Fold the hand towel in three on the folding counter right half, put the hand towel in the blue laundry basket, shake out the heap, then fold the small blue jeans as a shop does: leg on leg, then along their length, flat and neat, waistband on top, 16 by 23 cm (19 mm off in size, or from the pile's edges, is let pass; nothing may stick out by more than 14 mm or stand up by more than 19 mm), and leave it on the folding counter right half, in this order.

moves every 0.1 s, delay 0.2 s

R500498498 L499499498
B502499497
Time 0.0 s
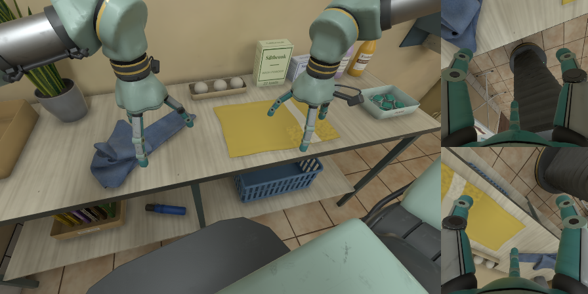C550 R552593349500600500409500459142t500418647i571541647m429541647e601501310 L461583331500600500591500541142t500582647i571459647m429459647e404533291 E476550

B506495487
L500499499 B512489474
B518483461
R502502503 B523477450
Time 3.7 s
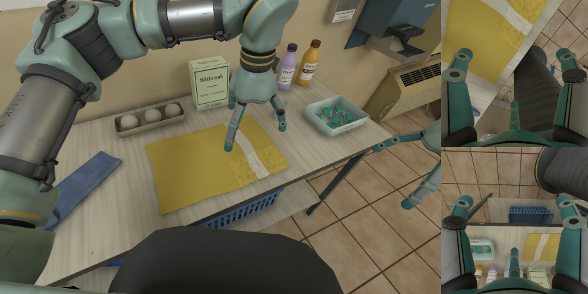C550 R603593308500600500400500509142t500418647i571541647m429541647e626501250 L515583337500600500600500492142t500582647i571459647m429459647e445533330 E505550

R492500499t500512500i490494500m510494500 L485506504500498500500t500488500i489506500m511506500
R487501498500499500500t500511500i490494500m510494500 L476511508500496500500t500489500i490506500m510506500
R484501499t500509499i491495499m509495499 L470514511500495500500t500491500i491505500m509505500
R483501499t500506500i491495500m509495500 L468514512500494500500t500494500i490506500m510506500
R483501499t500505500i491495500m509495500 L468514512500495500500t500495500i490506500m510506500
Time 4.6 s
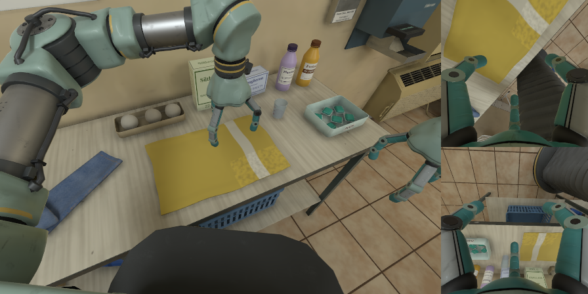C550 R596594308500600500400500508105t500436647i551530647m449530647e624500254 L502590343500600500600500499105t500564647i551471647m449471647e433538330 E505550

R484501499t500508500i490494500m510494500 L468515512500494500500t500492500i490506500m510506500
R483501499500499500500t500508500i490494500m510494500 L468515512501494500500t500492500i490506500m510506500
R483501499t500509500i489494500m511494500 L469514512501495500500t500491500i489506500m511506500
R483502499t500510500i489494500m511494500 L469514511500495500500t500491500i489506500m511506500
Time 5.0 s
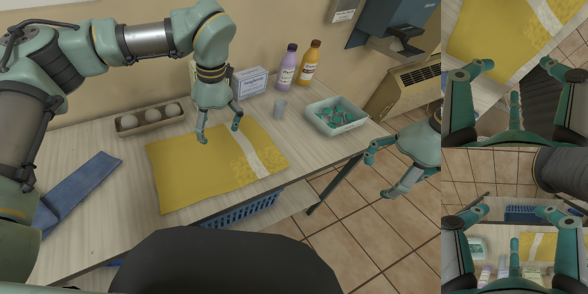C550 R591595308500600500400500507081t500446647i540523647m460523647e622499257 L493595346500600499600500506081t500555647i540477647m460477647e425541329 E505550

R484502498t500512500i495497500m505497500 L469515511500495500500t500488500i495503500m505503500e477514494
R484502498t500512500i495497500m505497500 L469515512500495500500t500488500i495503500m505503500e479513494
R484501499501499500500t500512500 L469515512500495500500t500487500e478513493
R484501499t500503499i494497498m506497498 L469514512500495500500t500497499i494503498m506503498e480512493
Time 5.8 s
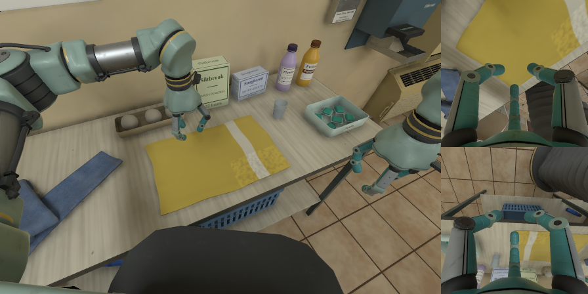C550 R582597308500600500400500506039t500468646i522513645m478513645e618497264 L474605355500600500599500517039t500533646i522487645m478487645e410548324 E505550

R485502499e499508513 L469515512501494500500
R484502499e498508514 L469514512501494500500i509495503m491495503
R484501499500499500500e498507514 L470514511500494500500
R484502499i502501501m498501501e497507515 L470514511500495500500
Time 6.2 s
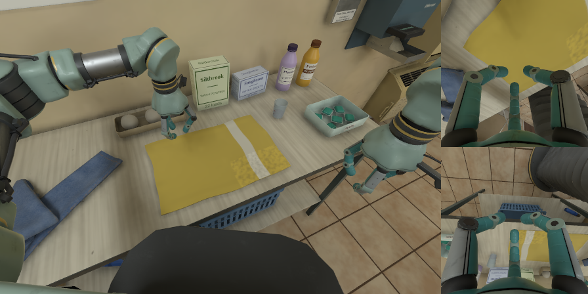C550 R577598308500600500400500505034t500473646i521512645m479512645e618499267 L464610359500600500597500522034t500527646i521488645m479488645e404551322 E505550

R484502499e497507514 L470515511500495501500
R484502499e497508515 L469515512500495501500
R484502498500499501500e497508514 L469515512500495500500
R485502498e497508514 L469514512500495500500
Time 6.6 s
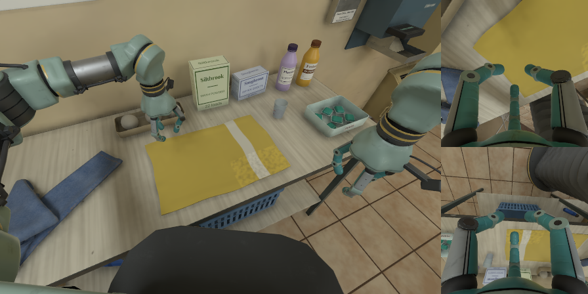C550 R572599308500600500400500504042t500471646i525514646m475514646e617501271 L455615363500600500596500528042t500529647i525486646m475486646e399554319 E505550

R485502498e495507514 L470514511501495500500
R484502499500499500500e493505515 L470514511501495500500
R484501499e491504515 L470514511501494500500
R484502499e492505515 L470514512500494500500
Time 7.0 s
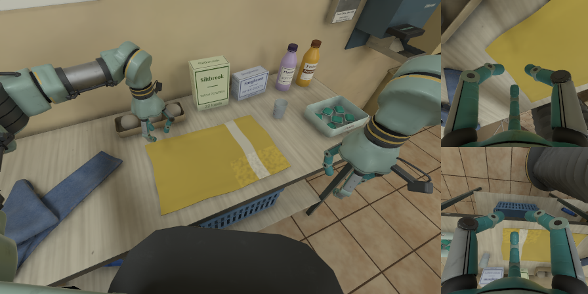C550 R567600308500600500400500503042t500471646i525515647m475515647e617503275 L445620367500600500594500534042t500529647i525486646m475486646e396557317 E505550

R487501499e494505513 L475512509
L484507506
hold
hold
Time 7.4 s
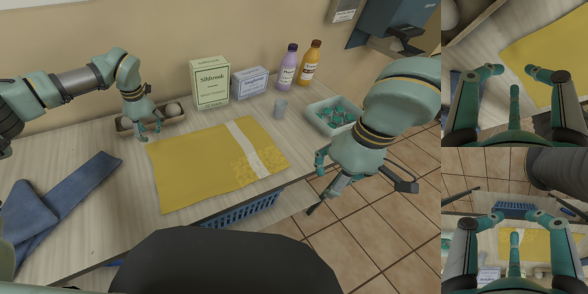C550 R562601308500600499400500502042t500471646i525515647m475515647e614504279 L436625371500600500592500539042t500529647i525486646m475486646e393559315 E505550

L500499498
hold
hold
hold
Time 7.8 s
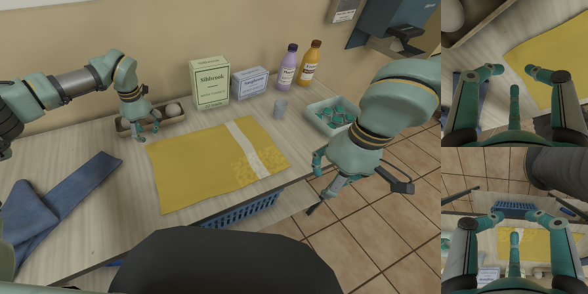C550 R561601308500600500400500502042t500471646i525515647m475515647e614505280 L434626372500600500592500540042t500529647i525486646m475486646e393559314 E505550

hold
R500498498 L501497498
hold
hold
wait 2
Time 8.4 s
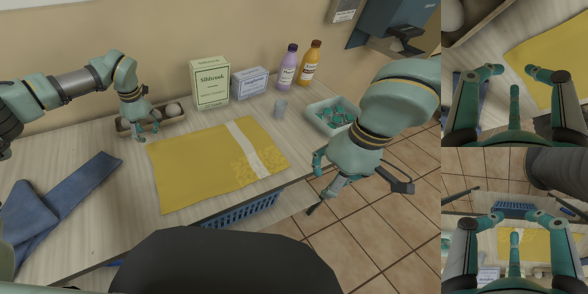C550 R561601308500600499400500502042t500471646i525515647m475515647e614505280 L434626372500600500592500540042t500529647i525486646m475486646e393559314 E505550

hold
R501498499
R504498499501500500500
R508497500501500499500
R514496500502499499500
R519494500502499498500
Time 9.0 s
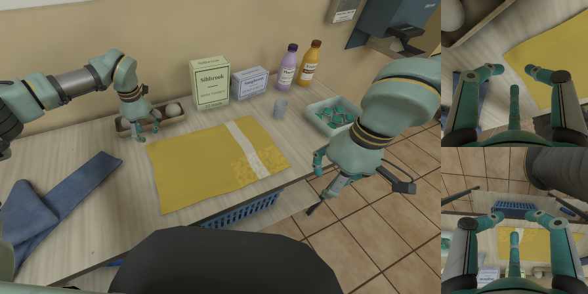C550 R562601308500600500400500502042t500471646i525515647m475515647e614505279 L434626372500600500592500540042t500529647i525486646m475486646e393559314 E505550

R524493500503499498500e509496483
R528492499503499497500e510495479
R532492498503499497500e512495475
R536491496503499497500e514497471
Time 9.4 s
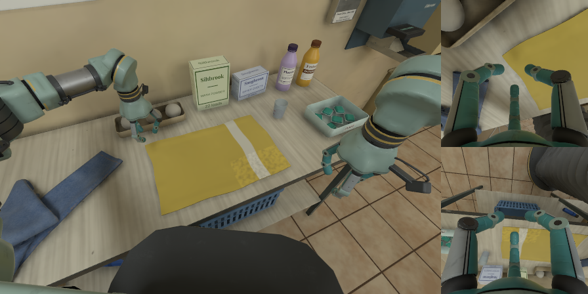C550 R568599309502600502400502502042t500471646i525515647m475515647e617504275 L434626372500600500592500540042t500529647i525486646m475486646e393559314 E505550

R539491494503499497500e516498468
R541492492503498497500e518500465
R542493490503498498500e519503462
R542495487503497498500e520507460
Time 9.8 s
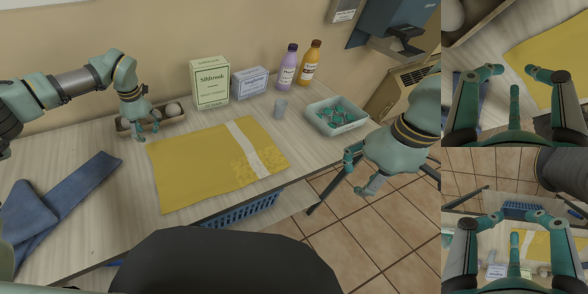C550 R579597308504600505400504500042t500471646i525515647m475515647e622503265 L434625372500600500592500540042t500529647i525486646m475486646e393559314 E505550

R541497484503496499500e520511458
R539500482502495500500e520514458
R536504480502494501500
R532508479502492502500
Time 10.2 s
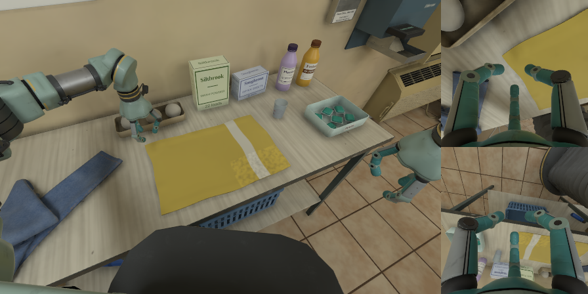C550 R593595304505599509400506497042t500471646i525515647m475515647e629505251 L434625372500600500592500540042t500529647i525486646m475486646e393559315 E505550

R527512478502491503500
R521516479501488505500e519536464
R514520481501486506500e518542469
R506524483501484506500e517547475
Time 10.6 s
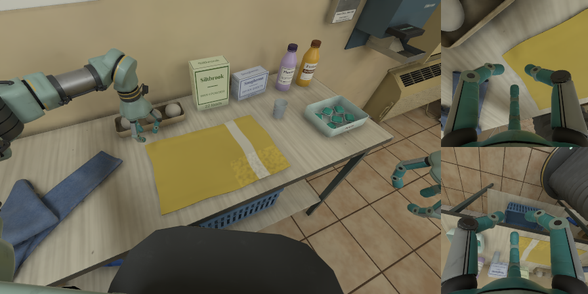C550 R603598298501599512401503488042t500471646i525515647m475515647e635512237 L434626372500600500592500540042t500529647i525486646m475486646e393559315 E505550

R499528486502481507500e515550480
R491530489502479507500e513552488
R483530493503476508500e511556495
R476530497503473508500e510558502
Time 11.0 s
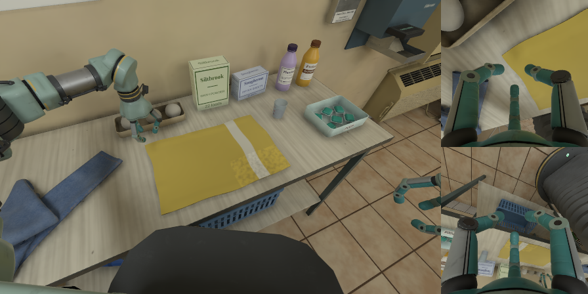C550 R605607294491599513405495471042t500471646i525515647m475515647e641526227 L434626372500600500592500540042t500529647i525486646m475486646e393559315 E505550

R469529501504470508500e508559511
R464528504505468507500
R460525507506466506500
R457522509506464505500e500550532
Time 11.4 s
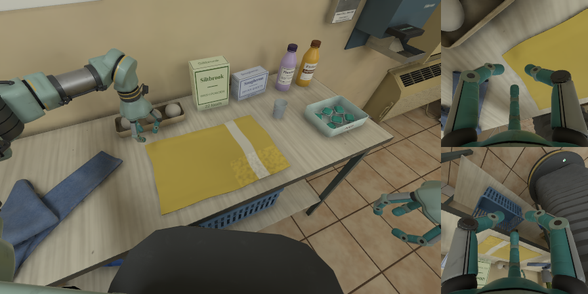C550 R597617293479597512418489444042t500471646i525515647m475515647e644543225 L434626372500600500592500540042t500529647i525486646m475486646e393559315 E505550

R456518511507462504500e497542538
R455515512507461502500e494535546
R455512512508459501500e492528549
R458509511508460499500e490520551
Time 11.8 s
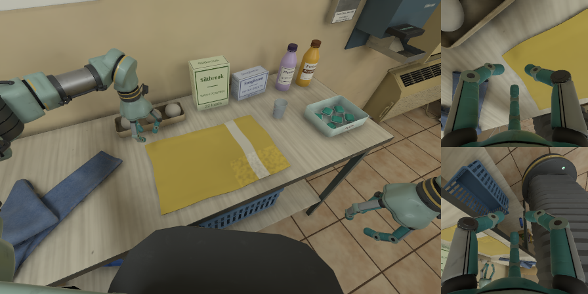C550 R584624296469595508447489416042t500471646i525515647m475515647e644558233 L434626372500600500592500540042t500529647i525486646m475486646e393559315 E505550

R461506511509460498500e488513551
R465504510508461496500e486507553
R469502509508462495500e485502551
R473501509508463494500e484497549
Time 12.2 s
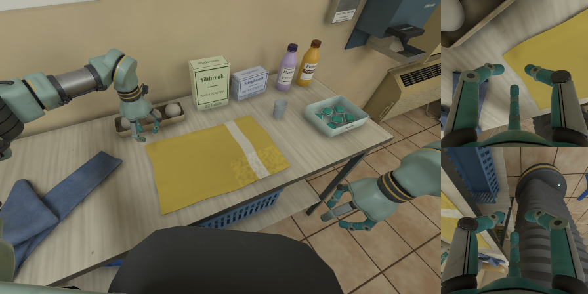C550 R571627300468595502488498401042t500471646i525515647m475515647e641566249 L434626372500600500592500540042t500529647i525486646m475486646e393559315 E505550

R478500508507465493500e484492546
R482499508507467492500e483487544
R487498507506469491500e484483540
R490497507506471491500e483481537
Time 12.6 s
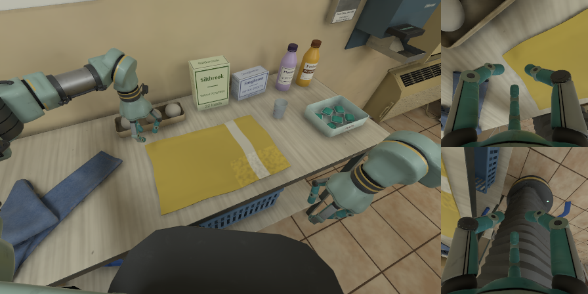C550 R562628303474597498529505404042t500471646i525515647m475515647e637565264 L434625372500600500592500540042t500529647i525486646m475486646e393559315 E505550

R494496506505473491500e484481532
R497496506505475491500e483481529
R499495505504478491500e485482525
R500495505503481491500e486482523
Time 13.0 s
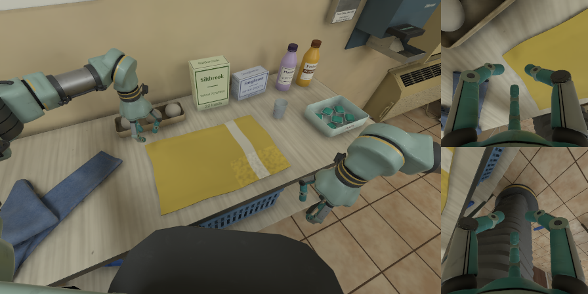C550 R560628305485599497558507419042t500471646i525515647m475515647e632560276 L434626372500600500592500540042t500529647i525486646m475486646e393559314 E505550

R501496505503484492500e487482520
R502496504502487493500
R503496503502489494500
R502496502501492496500
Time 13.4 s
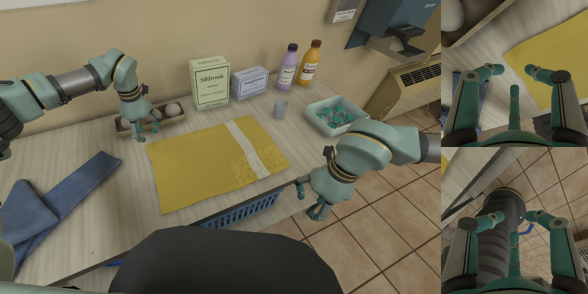C550 R560626307495600499575503433042t500471646i525515647m475515647e628554283 L434625372500600500592500540042t500529647i525486646m475486646e393559314 E505550

R502497501501495497500
hold
hold
R500499499
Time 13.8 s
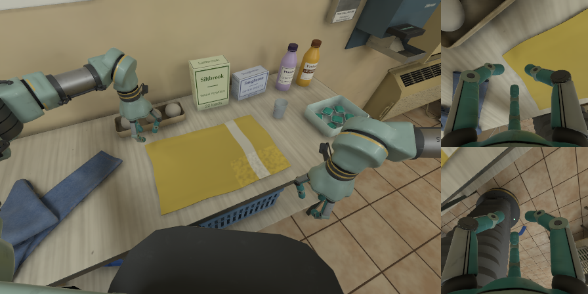C550 R561626308499600500580500440042t500471646i525515647m475515647e626551285 L434625372500600500592500540042t500529647i525486646m475486646e393559314 E505550

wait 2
R480500500 L500501499
R460501502 L500502498
R442503504500499500500 L500504499
R436503505 L499505499
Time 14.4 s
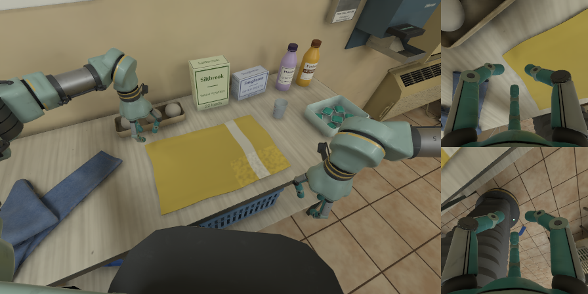C550 R558626308500600500580500440042t500471646i525515647m475515647e625551287 L434626372500600500592500540042t500529647i525486646m475486646e392559315 E505550

R434503504e442509548 L499505499
R435502504e438506544 L500505498
R436503503e437507539 L501504498
R436503504e437510533 L501505498
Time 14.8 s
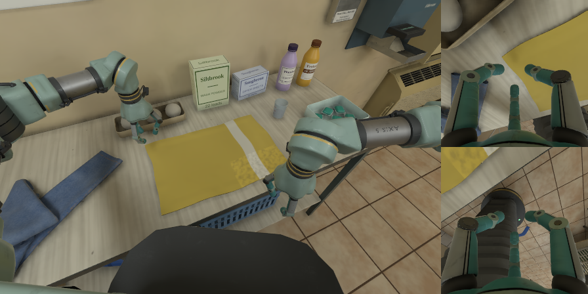C550 R539627310500600500581500441042t500471646i525515647m475515647e610554302 L434628371500600500592500540042t500529647i525486646m475486646e393560314 E505550

R436502504e437509529 L501504498
R435502504e436510524 L501503499
R436504504 L501505498
R436503504 L500504498
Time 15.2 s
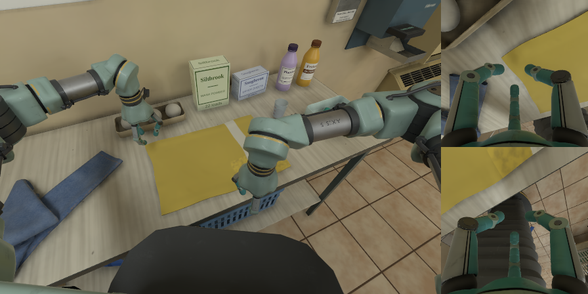C550 R518628312500600500581500441042t500471646i525515647m475515647e589556314 L434629372500600500592500540042t500529647i525486646m475486646e393561314 E505550

R436502504 L501504498
R436503503 L501505498
R436502504 L501504499
R438503504 L501504499
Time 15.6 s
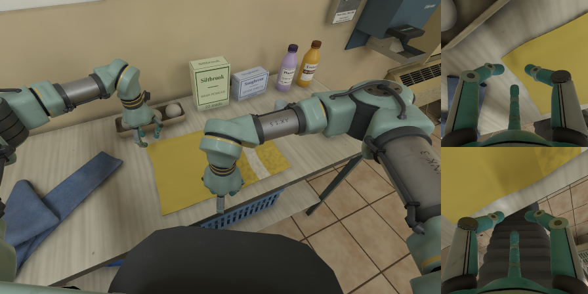C550 R498630314500600500581499441042t500471646i525515647m475515647e569559320 L434632371500600500592500540042t500529647i525486646m475486646e394563314 E505550

R446505502 L501505499
R455508500 L501506498
R463511499 L501507498
R466512499 L502508498
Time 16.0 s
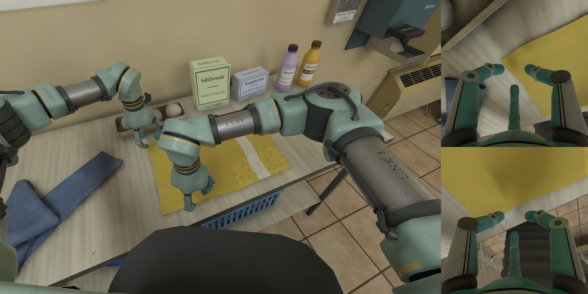C550 R479632315501600499581499441042t500471646i525515647m475515647e549561321 L434634371500600500592500540042t500529647i525486646m475486646e394564314 E505550

R467512499 L502508498
R467512499 L501508498
R467513498 L501508498
R469512498 L501508499
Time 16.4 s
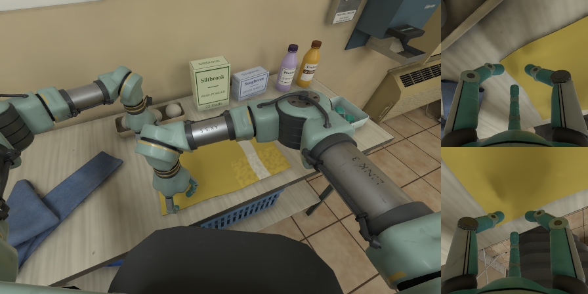C550 R467636315500600500581500441042t500471646i525515647m475515647e537564319 L434637371500600500592500540042t500529647i525486646m475486646e394565314 E505550

R478508499 L501505499
R488504499
hold
hold
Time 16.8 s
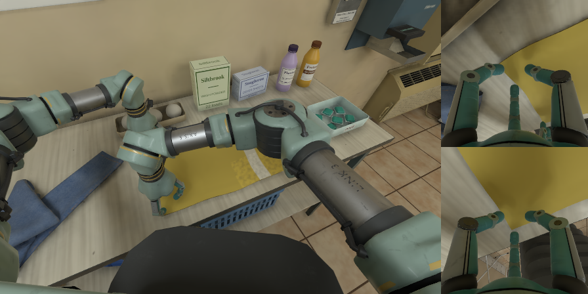C550 R458640315500600500581500441042t500471646i525515647m475515647e528567316 L434640371500600500592500540042t500529647i525486646m475486646e395567314 E505550

hold
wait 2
R502501499 L501502497
R503504500 L502505496
R504507500 L503507495
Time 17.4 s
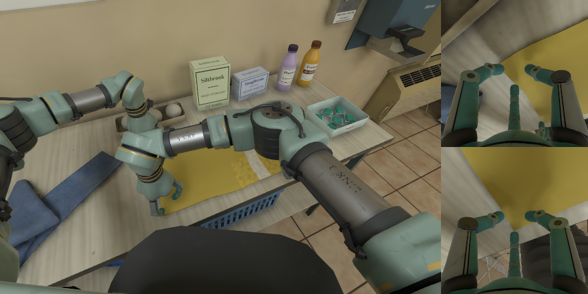C550 R457640315500600500581500441042t500471646i525515647m475515647e526567316 L434640371500600500592500540042t500529647i525486646m475486646e395567314 E505550

R505508501 L503507495
R504507500 L502506496
R503505500 L501505497
R501504499 L501504498
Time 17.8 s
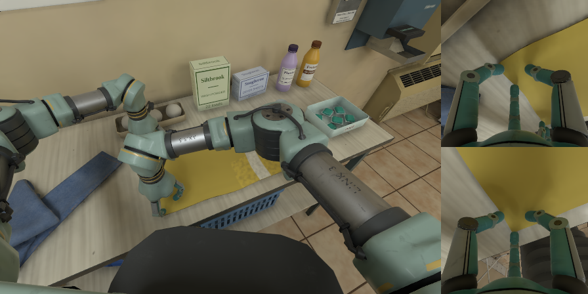C550 R458642316500600500581500441042t500471646i525515647m475515647e527568316 L435642370500600500592500540042t500529647i525486646m475486646e395568314 E505550

R501503499 L501503499
R501503498 L501503499
R501503499 L501503499
hold
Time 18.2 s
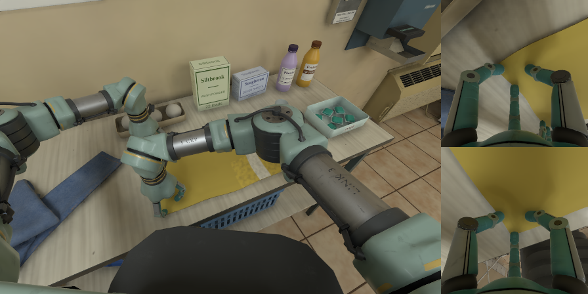C550 R458644316500600500581500441042t500471646i525515647m475515647e527570316 L435644370500600500592500540042t500529647i525486646m475486646e395570314 E505550

R501502499
Lm500500501
Ri499500500 Li500500501
hold
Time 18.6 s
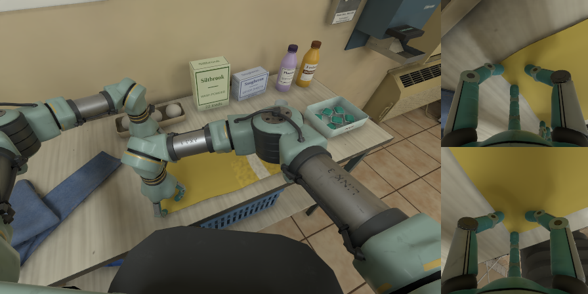C550 R458645316500600500581500441042t500471646i526515647m475514646e527570316 L435645370500600500592500540042t500528646i525485646m475485646e395570314 E505550

Lt500501501
Rt500504500i496498500m504498500 L501502499t500496500i496503500m504503500
R502502500 L502502499
R503502501t500504500 L503502499t500495500i495503500m505503500
R505501501t500505500i496498500m504498500 L504502499t500495500i496503500m505503500
R505501501t500505500i496497500m504498500 L504502500t500495500i496503500
R505501501t500505500m504498500 L505502500t500495500i496503500m505503500
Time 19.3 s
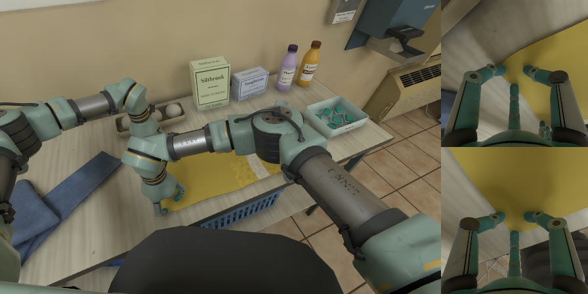C550 R458645317500600500581500441036t500473647i523514646m478513646e527570316 L435645371500600500592500540035t500525646i522487647m477486647e395570314 E505550

R505501502t500506499i496497500m504498500 L505502500t500495500i496503500m501501499
R506501502t500501499i496497500m504498500 L505502500t500495500i496503500
R506501501m504498500 L504502500t500495500i495503500
R506501501i497497500m504498500 L504501500t500495500
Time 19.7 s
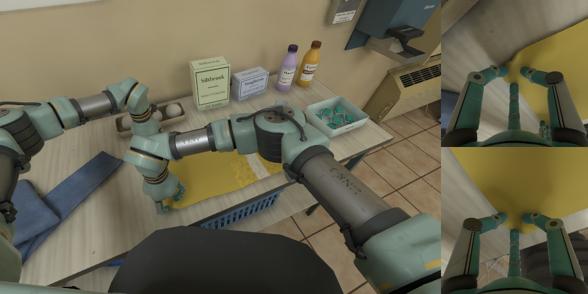C550 R459645317500600500581501441029t500476647i519512646m482511646e528570317 L437644371500600500592500540027t500519647i517490647m479487647e397570315 E505550

R505501501i497498500m504498500 L505501499t500495500i496503500m500501500
R505501501i497498500m504498500 L505501499t500495500i496503500
R505501501t500500501i497498500m504498500 L505501499t500495500i496503500
R505501502m504498500 L505501499t500495500i496503500
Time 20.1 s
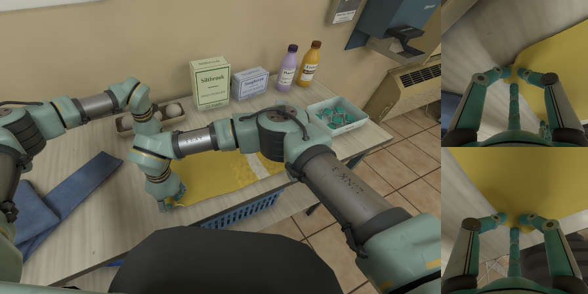C550 R461645318500600500581500441022t500476646i514509646m486508646e529570317 L438645371500600500592500540020t500514647i513492647m478487647e397570315 E505550

Ri497498500m504498500 L504501499t500495500i496503500
R504501501i497498501 Lt500495500i496504500
Rt500500499m504498500 Lt500494500i495504500
Ri496497500m505498500 Lt500494499i495504499
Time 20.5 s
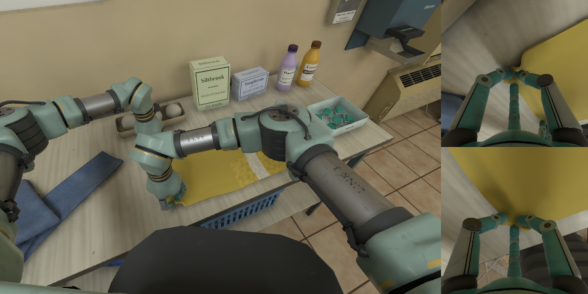C550 R461645319500600500581500441017t500476647i511507646m489506646e530570317 L439644371500600500592500540014t500509647i508494647m478487647e398570316 E505550

Ri495497500 Lt500498499i495505499
Rm502501499 Lt500496498i497504498m501501500
Rt500505498i492496495m509497495 Lt500486492i484511488m515509493
R501502500t500517493i478488484m524488484 Lt500475484i472518475m528517483
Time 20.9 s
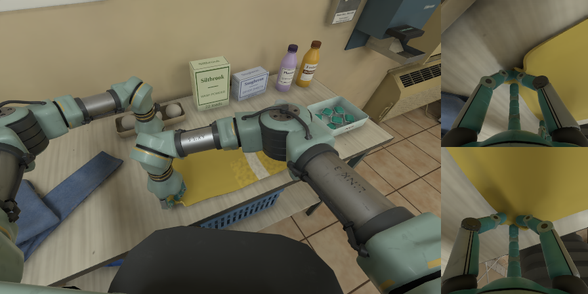C550 R462644319500600500581500441015t500475646i510505647m490504648e530569317 L439644371500600500592500540009t500505648i505495648m478487647e398570316 E505550

Rt500527486i468482471m535482470 Lt500469476i466523463m534520474
Rt500526485i465482467m538483466 Lt500471477i467524464m527516478
Rt500519489i465485469 L500501498t500471478m525515480
Rt500516491m537486468
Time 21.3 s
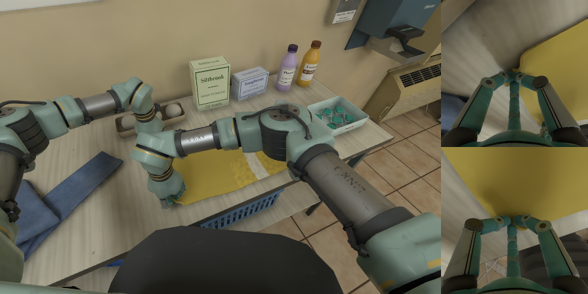C550 R462645319500600500581500441005t500487642i509500645m491499646e530570317 L439645371500600500592500540000t500503646i502493647m488493642e398570316 E505550

Rt500514492
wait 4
L500500498
R502500499 L500499498
R502499499 L500498498
R503498499 L501497499
R505493500 L504493500501499501500
R508488501501501502500 L507488501502499502500
